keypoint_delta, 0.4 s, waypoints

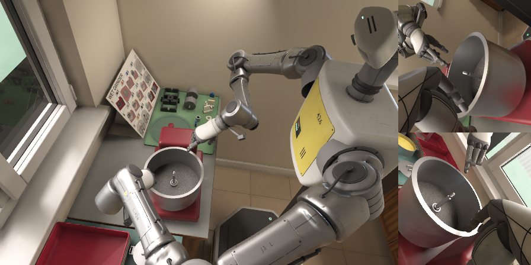R 73 861 662, -14 97 19, -92 -5 -39, 55, tips 11 2 134, 16 100 136, 7 47 80, -11 44 71. L -142 857 470, -27 87 42, -80 4 -60, 14, tips 15 -29 134, 16 -72 136, 7 -47 80, -11 -43 71. Base. Camera 1101, 6 76 65, 100 -8 0

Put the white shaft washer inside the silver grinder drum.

R517500589479506460516498521t504517488i500483489m500500499r500500500 L494482489501506479480501487t500500500i500501500m500500500r500500500 B500500500
